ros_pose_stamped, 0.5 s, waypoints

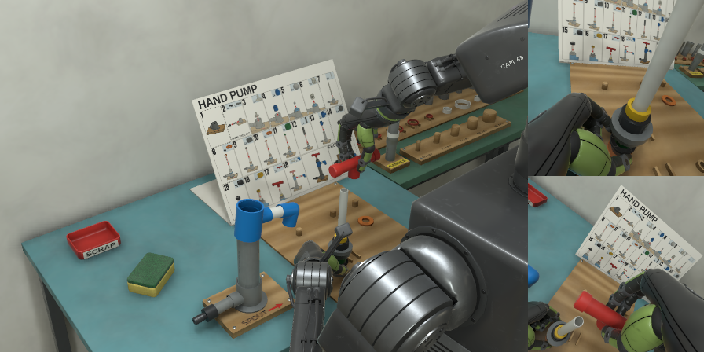R 457 -160 257, -1 3 -100, 100 -8 -1, 15, tips 15 30 124, 25 59 126, 6 59 124, -10 43 56, -22 42 51. L 451 -121 28, -2 -76 -64, -100 4 -2, 13, tips 17 -25 124, 15 -62 124, 6 -45 63, -10 -43 56, -22 -42 51. Base. Camera -280 652 902, 66 -53 -53, -63 -78 0
right_pose: {position: {x: 0.4570, y: -0.1596, z: 0.2573}, orientation: {x: -0.736, y: -0.676, z: -0.006, w: 0.016}}
right_gripper: {position: 0.0148}
right_thumb: {thumb_x: 0.0153, thumb_y: 0.0296, thumb_z: 0.1243}
right_index: {index_x: 0.0245, index_y: 0.0594, index_z: 0.1255}
right_middle: {middle_x: 0.0058, middle_y: 0.0595, middle_z: 0.1244}
right_ring: {ring_x: -0.0099, ring_y: 0.0430, ring_z: 0.0559}
right_little: {little_x: -0.0219, little_y: 0.0415, little_z: 0.0506}
left_pose: {position: {x: 0.4506, y: -0.1211, z: 0.0277}, orientation: {x: 0.624, y: -0.658, z: 0.298, w: 0.299}}
left_gripper: {position: 0.0129}
left_thumb: {thumb_x: 0.0171, thumb_y: -0.0255, thumb_z: 0.1238}
left_index: {index_x: 0.0155, index_y: -0.0620, index_z: 0.1242}
left_middle: {middle_x: 0.0064, middle_y: -0.0447, middle_z: 0.0626}
left_ring: {ring_x: -0.0101, ring_y: -0.0429, ring_z: 0.0559}
left_little: {little_x: -0.0220, little_y: -0.0420, little_z: 0.0506}
base: {forward: 0.0000, left: 0.0000, turn_left: 0.000}

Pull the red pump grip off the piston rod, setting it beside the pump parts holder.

right_pose: {position: {x: 0.5099, y: -0.1898, z: 0.2279}, orientation: {x: -0.736, y: -0.676, z: -0.004, w: 0.026}}
right_gripper: {position: 0.0004}
right_thumb: {thumb_x: 0.0183, thumb_y: 0.0506, thumb_z: 0.1173}
right_index: {index_x: 0.0222, index_y: 0.0484, index_z: 0.1214}
right_middle: {middle_x: 0.0055, middle_y: 0.0505, middle_z: 0.1204}
right_ring: {ring_x: -0.0100, ring_y: 0.0432, ring_z: 0.0558}
right_little: {little_x: -0.0213, little_y: 0.0417, little_z: 0.0514}
left_pose: {position: {x: 0.4496, y: -0.1201, z: 0.0222}, orientation: {x: 0.627, y: -0.658, z: 0.292, w: 0.299}}
left_gripper: {position: 0.0183}
left_thumb: {thumb_x: 0.0171, thumb_y: -0.0205, thumb_z: 0.1231}
left_index: {index_x: 0.0155, index_y: -0.0662, index_z: 0.1242}
left_middle: {middle_x: 0.0064, middle_y: -0.0446, middle_z: 0.0633}
left_ring: {ring_x: -0.0103, ring_y: -0.0431, ring_z: 0.0558}
left_little: {little_x: -0.0216, little_y: -0.0420, little_z: 0.0505}
base: {forward: -0.0001, left: -0.0001, turn_left: 0.000}
